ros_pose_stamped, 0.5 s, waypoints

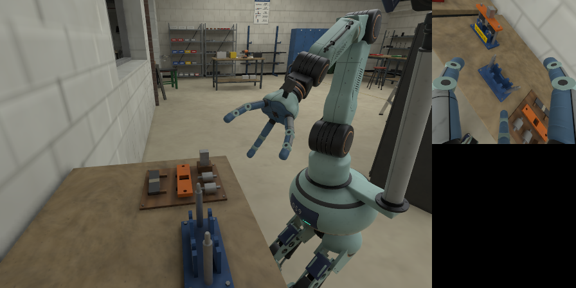R 376 114 302, 78 23 -58, 27 -96 -1, 142, tips 0 -82 147, 71 41 147, -71 41 147. Base. Camera 656 515 516, -38 -83 -41, -91 42 0
pose: {position: {x: 0.3756, y: 0.1140, z: 0.3020}, orientation: {x: -0.881, y: -0.119, z: -0.453, w: 0.066}}
gripper: {position: 0.1421}
thumb: {thumb_x: 0.0000, thumb_y: -0.0818, thumb_z: 0.1467}
index: {index_x: 0.0707, index_y: 0.0408, index_z: 0.1467}
middle: {middle_x: -0.0707, middle_y: 0.0408, middle_z: 0.1467}
base: {forward: 0.0000, left: 0.0000, turn_left: 0.000}

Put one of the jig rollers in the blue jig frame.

pose: {position: {x: 0.3766, y: 0.1133, z: 0.2092}, orientation: {x: -0.881, y: -0.120, z: -0.453, w: 0.066}}
base: {forward: -0.0002, left: 0.0000, turn_left: 0.000}
